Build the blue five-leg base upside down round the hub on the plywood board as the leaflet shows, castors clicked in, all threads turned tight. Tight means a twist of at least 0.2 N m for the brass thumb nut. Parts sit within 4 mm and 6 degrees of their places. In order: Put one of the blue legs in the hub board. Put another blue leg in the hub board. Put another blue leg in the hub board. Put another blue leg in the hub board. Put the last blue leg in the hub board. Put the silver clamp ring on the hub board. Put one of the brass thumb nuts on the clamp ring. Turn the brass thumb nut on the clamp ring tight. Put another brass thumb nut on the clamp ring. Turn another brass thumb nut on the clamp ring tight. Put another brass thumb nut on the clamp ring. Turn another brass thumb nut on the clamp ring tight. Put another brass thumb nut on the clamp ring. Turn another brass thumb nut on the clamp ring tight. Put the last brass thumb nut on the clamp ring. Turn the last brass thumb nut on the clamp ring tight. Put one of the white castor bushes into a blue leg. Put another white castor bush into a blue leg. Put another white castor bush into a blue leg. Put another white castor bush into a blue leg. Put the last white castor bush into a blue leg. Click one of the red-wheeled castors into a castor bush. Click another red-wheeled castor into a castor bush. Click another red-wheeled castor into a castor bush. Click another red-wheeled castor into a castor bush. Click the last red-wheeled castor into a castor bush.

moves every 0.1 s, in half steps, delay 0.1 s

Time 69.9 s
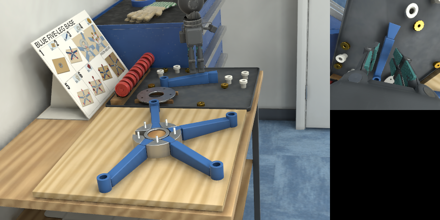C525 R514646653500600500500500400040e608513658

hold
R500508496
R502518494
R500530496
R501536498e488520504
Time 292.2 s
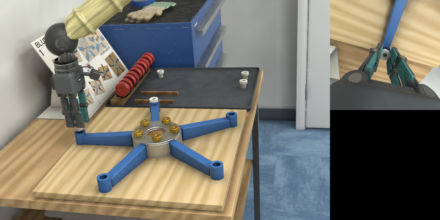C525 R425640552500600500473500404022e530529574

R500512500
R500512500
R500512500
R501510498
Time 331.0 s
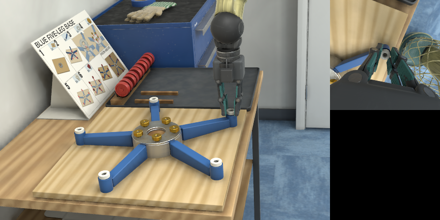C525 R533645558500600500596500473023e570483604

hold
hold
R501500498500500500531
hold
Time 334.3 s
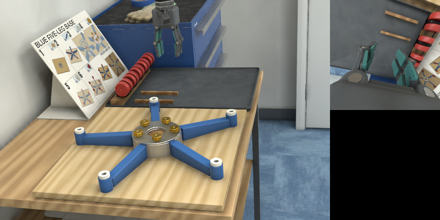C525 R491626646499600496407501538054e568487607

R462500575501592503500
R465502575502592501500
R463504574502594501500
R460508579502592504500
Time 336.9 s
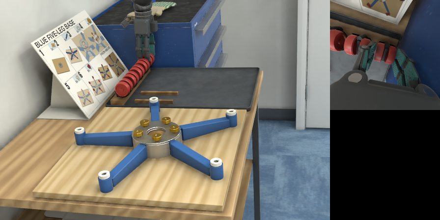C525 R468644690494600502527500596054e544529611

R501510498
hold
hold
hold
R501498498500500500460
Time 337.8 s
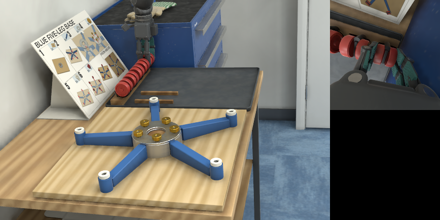C525 R468646690495600502527500596048e544532612

R501478498500500500490
R499454497
R496424491
R494406480
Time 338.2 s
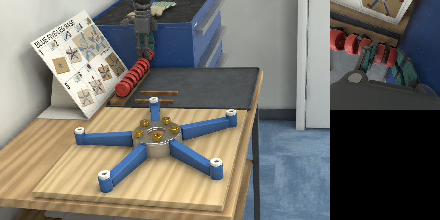C525 R468640690495600502526500596048e544529611

R485404453500496500500
R479414425500492500500
R472432402501480498500
R468448390499468497500
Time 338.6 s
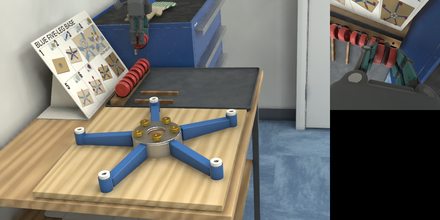C525 R465621678494600502522500598047e546515603

R465464383498460496500
R464476381498454496500
R463482379499452497500
R463488379499452497500
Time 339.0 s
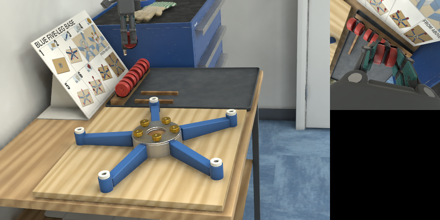C525 R457614653495600500491500600047e545505589

R464492378499452497500
R465498379499452497500
R463502379498454499500e495492459
R464506381498454499500
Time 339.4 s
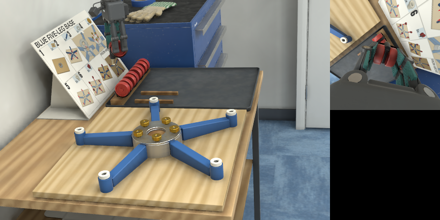C525 R449613627497600499456500590047e544501577

R464508381501452498500
R464510381501452498500
R464512381501452498500
R464514381498452499500
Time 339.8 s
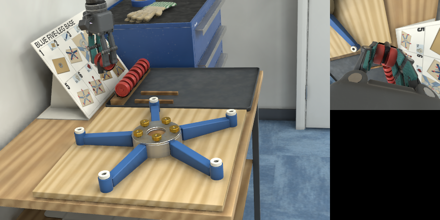C525 R441615602499600499427500569047e541501567

R465518383500452500500
R465522383501454498500
R465524383501460498500
R466528389500468500500
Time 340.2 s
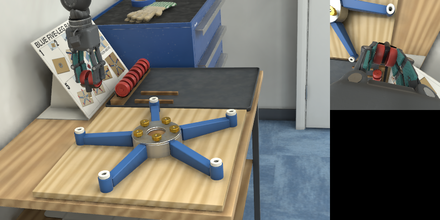C525 R433619576501600500408501539047e537506556

R472532406499480502500
R480534426499490502500e484532473
R488530455
R493524477
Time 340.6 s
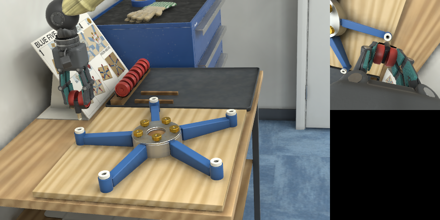C525 R427626558500600500404500526047e533514548

R498512492
R499502497500500500500
hold
hold
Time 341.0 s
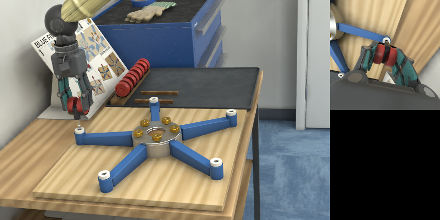C525 R426629556500600500404500526047e532516546

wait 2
R501502498501500503500
R501504498
R501508498
R501508498
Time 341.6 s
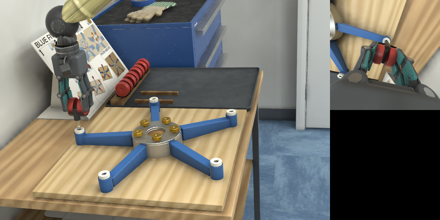C525 R426630556499600500404499526047e532516546

R500510500
R500510500
R500510500
R500510500
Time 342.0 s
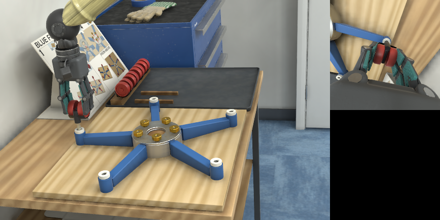C525 R426632556499600500404499526047e532517546

R502510501
R503508499
R503508499
R502508501
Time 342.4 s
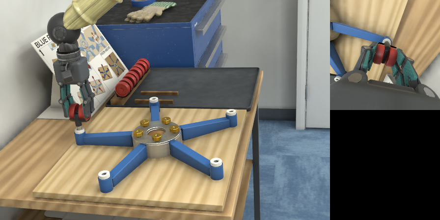C525 R426634556499600500404499526047e531518546

R500508500
R500508500
R501508498
R500510500
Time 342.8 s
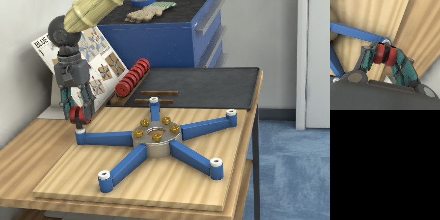C525 R426636556499600500404499526047e531520546

R500514500
R500518500
R500524500
R501528498
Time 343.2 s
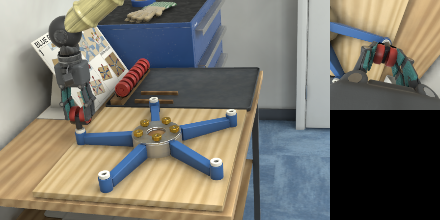C525 R426636556499600500404499526048e531520547

R498500499500500500500
R498500499500500500500
hold
hold
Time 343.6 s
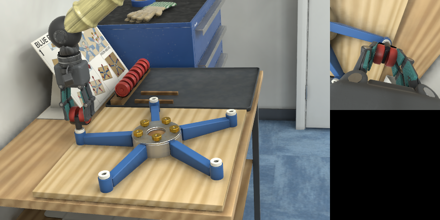C525 R426637556499600500404499526048e531520547

hold
hold
R503498499502500501500
R503496499
hold
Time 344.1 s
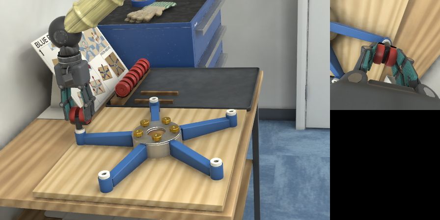C525 R427637556499600500404499526048e531519546

R500496500500500500500
hold
hold
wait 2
R498500499
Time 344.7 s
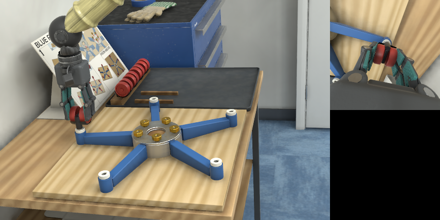C525 R427636556498600501404498526047e531519546

R498502499
R498502499
hold
hold
R500502500500500500512
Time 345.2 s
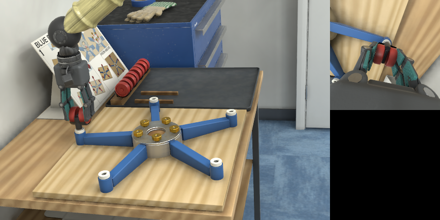C525 R426637556499600500403499526047e531520546

hold
hold
hold
R501494498
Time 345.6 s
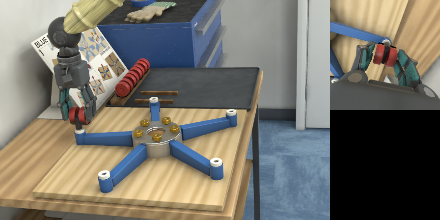C525 R426637556499600500403499526060e531520546

R501476498
R502454501
R502438508
R508436521500502500500
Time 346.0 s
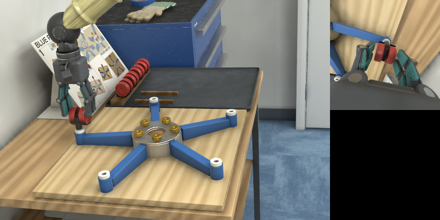C525 R426632556499600500403499526060e532517546

R518448554500508500500
R527462588500514500500
R534472611498530499500
R539482622498546499500
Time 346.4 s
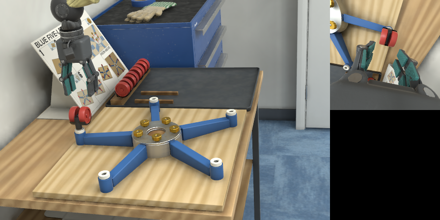C525 R430621567498600500405498531060e536508551

R538490623497554501500
R538496623499556502500
R539502626500558500500
R540504624500558500500e508496550
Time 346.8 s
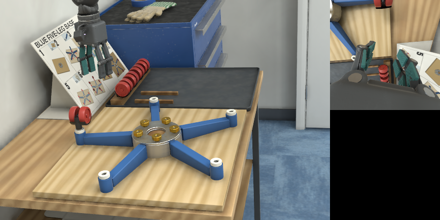C525 R438618593498600499424499564060e539503561

R540508624499558502500
R540508624499558502500
R540512624499558502500
R538514623502556501500
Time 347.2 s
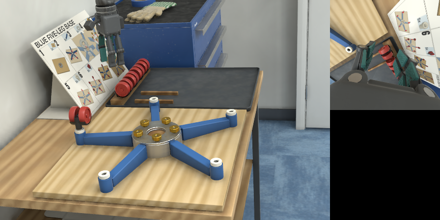C525 R447620620497600499459500591060e541503573

R540518624502556501500
R539520622501556503500
R539524622501554503500
R538528616502548501500
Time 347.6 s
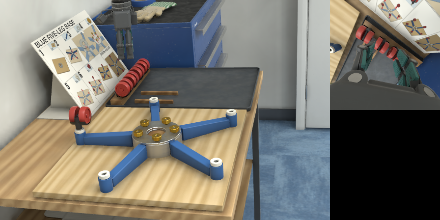C525 R456624647496600500500500600060e542508584

R533534601502534501500
R527536581502518501500
R517534551
R509528527
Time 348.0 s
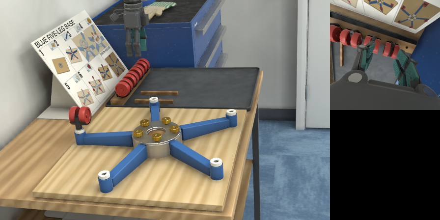C525 R463631670495600501527501596060e542516595

R505516508
R500504500502500501500
hold
hold
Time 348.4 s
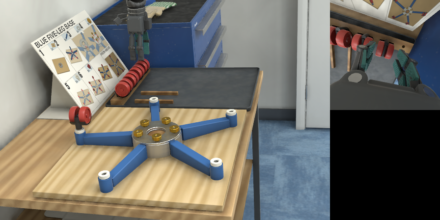C525 R464635673495600501527500596060e541520598

R501498498
hold
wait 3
R499498497
hold
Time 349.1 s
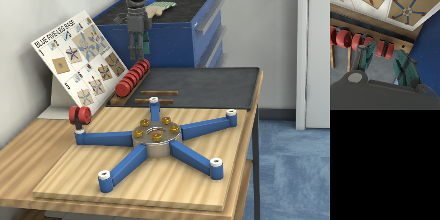C525 R464635673495600502527500596060e542519598

hold
hold
R501510498500500500494
R501522498500502500500
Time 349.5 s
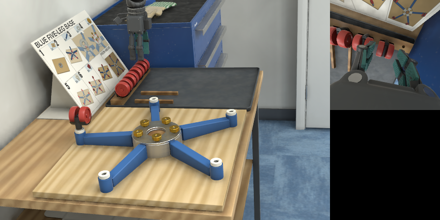C525 R464635673495600502527500596060e541519598

R499536497
R498544499
R498538499
R498524499
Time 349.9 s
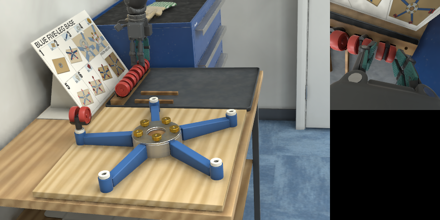C525 R464642673495600501528500596054e540524599

R499512497
hold
hold
hold
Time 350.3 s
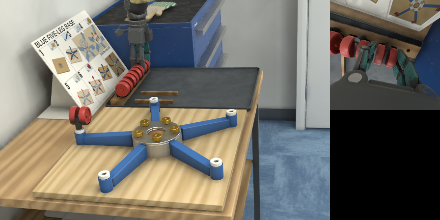C525 R464646673495600501528500596054e539526599

R500498500500500500460
R500498500500500500460
R501500498500500500460
R501500498500500500490
R501488498500500500490
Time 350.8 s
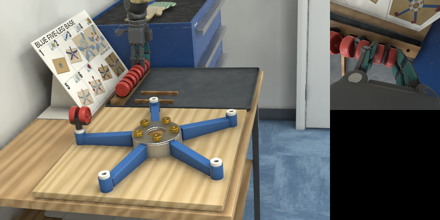C525 R464646673495600501528500596048e539526599

R501468498500500500490
R500438496
R501414491
R505408477
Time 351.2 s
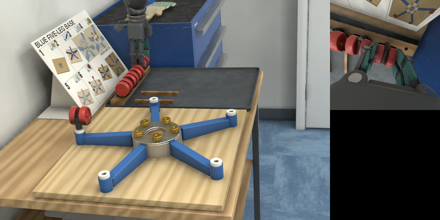C525 R464640673495600501528500596048e541522598

R511420453501496498500e521428463
R517438424499492497500e520424446
R524454399499488497500e516426430
R528468385499486497500e516430425
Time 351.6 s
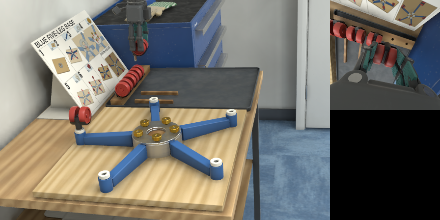C525 R466623663494600502525500597048e545506590

R529480379499484494500e518438426
R529490379499484494500
R529498379498484496500
R527502378498484496500
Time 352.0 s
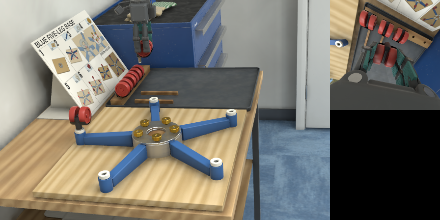C525 R472618638496600501514499599048e549492573

R527506378498484496500
R528510381500484496500
R527516382499484497500
R524524395499488497500
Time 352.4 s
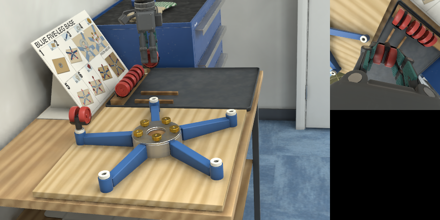C525 R477620612498600501502499600048e552485557

R521532418499492497500
R514536445e496506483
R505532473e493510503
R503522492e492510505
